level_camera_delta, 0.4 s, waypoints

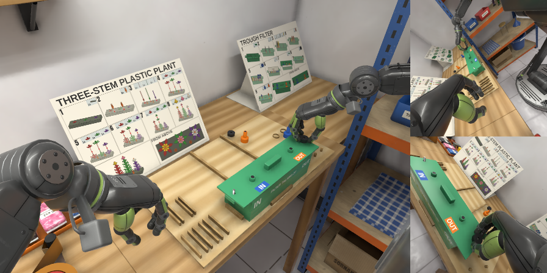R 296 503 670, 0 100 0, -93 0 38, 19, tips 16 30 124, 21 63 125, 4 64 126, -13 57 121, -27 59 110. L -102 413 285, 1 100 0, -73 0 -68, 20, tips 15 -30 124, 24 -64 126, 6 -65 126, -10 -40 66, -21 -39 60. Base. Camera 614, 0 60 80, 100 0 0

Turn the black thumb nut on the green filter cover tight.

R501500501501566500485t501514496i499491497m501492496r500501500l500501500 L500500500500500500499t500500500i500501500m500500500r500500500l500500500 B500500500
